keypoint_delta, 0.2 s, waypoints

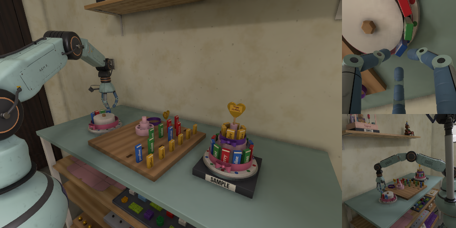R -389 319 1026, 2 100 -3, 1 3 100, 32, tips 0 -24 146, 21 12 147, -21 12 147. Base. Camera 1286, 0 34 94, 100 0 0

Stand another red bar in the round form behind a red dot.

R536487482504500496494500504t500500500i501500500m499500500
